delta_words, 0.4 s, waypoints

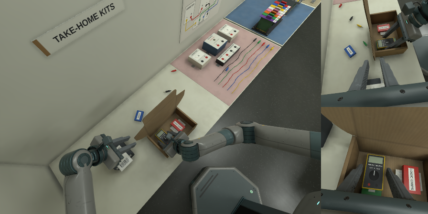R -19 831 191, -41 81 41, 70 0 72, 68. L -175 664 135, 39 83 40, 71 0 -70, 32. Base. Camera 867, -5 90 42, 100 5 0

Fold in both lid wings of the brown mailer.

R right 29 up 82 away 31 ccw 15 tipright 1 L right 0 tipaway 0 B500500500
